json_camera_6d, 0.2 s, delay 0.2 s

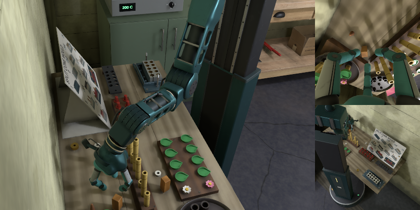R -133 233 968, -4 75 66, 87 -29 39, 44, tips 0 -30 152, 26 15 153, -26 15 153. Base. Camera 1741, 6 -77 -64
{"arm": {"position": [-0.133, 0.233, 0.968], "rotation": [-0.485, -0.590, 0.646, 0.874, -0.293, 0.388], "gripper": 0.044, "thumb": [0.000, -0.030, 0.152], "index": [0.026, 0.015, 0.153], "middle": [-0.026, 0.015, 0.153]}, "base": [0.000, 0.000, 0.000]}

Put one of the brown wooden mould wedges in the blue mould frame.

{"arm": {"position": [-0.125, 0.258, 0.965], "rotation": [-0.552, -0.561, 0.617, 0.832, -0.318, 0.455], "gripper": 0.044, "thumb": [0.000, -0.031, 0.153], "index": [0.026, 0.015, 0.153], "middle": [-0.026, 0.015, 0.153]}, "base": [0.000, 0.000, 0.000]}
